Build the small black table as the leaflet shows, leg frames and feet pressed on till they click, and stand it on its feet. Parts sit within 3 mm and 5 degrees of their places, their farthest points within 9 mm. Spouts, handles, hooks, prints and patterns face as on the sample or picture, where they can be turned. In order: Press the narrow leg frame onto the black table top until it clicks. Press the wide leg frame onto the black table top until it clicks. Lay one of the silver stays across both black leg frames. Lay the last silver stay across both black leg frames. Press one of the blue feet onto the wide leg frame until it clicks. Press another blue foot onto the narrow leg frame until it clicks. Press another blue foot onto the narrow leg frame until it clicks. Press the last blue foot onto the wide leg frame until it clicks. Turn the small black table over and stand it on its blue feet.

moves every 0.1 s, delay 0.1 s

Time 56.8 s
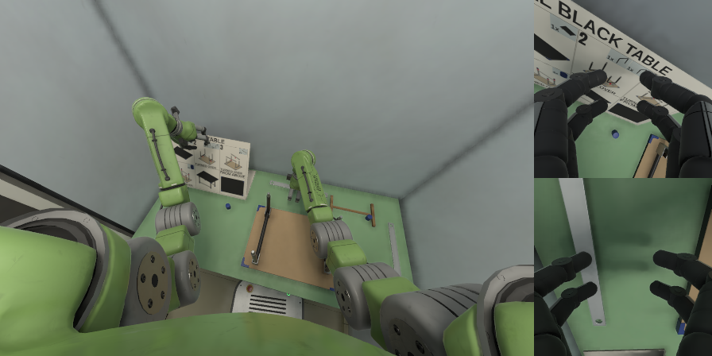C556 R536697360500600500473500404059t518463639i518537638m482537638r482463638e545628284 L431631384516587548595474516033t519525646i518475647m482475646r482525646e439620293

R525495513t500501498i500499499m500499499r500500499
R522495513t500508499i500488496m500488496r500512496
R515497509t500499499i500502498m500502498r500499498
R508498504t500501500i500498499m500498499r500502499
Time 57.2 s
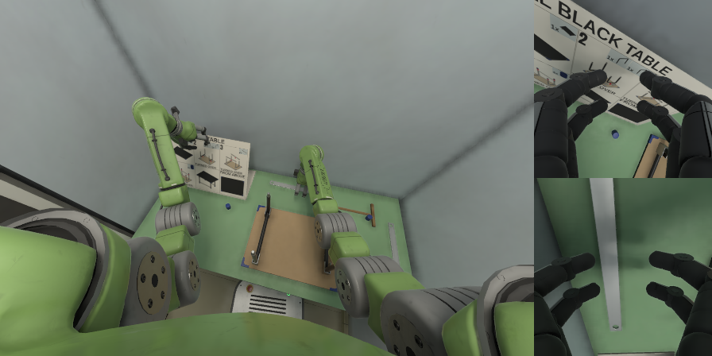C556 R545695366500600500473500404048t518467636i518532636m482531636r482468637e548625289 L431631384516587548595474516033t519525646i518475647m482475646r482525646e439620293

Rt500495498i500508499m500508500r500493499
Ri500504500
R500499498t500498499
R500499499r500498500
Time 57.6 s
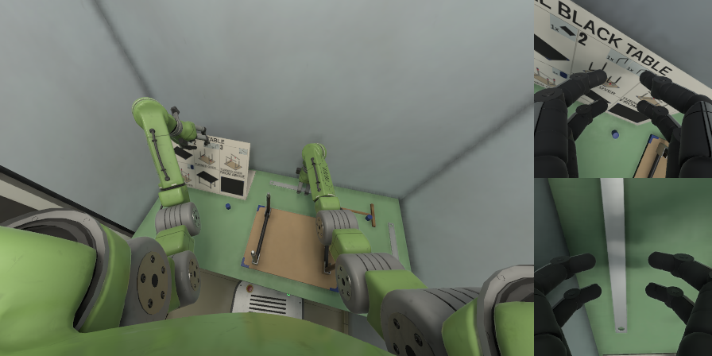C556 R547695367500600500473500404052t518466635i518533635m482533635r482467635e549624290 L431631384516587548595474516033t519525646i518475647m482475646r482525646e439620293

R495501500i500501500
R489505502501499499500
R487512502
R490518501
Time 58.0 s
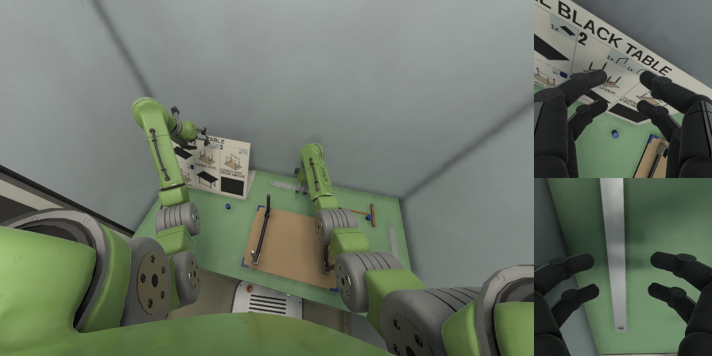C556 R544696368500600501473501404054t518465635i518535635m482535635r482465635e548624291 L431631384516587548595474516033t519525646i518475647m482475646r482525646e439620293

R494519500
R498518499
R501513499
R502507499
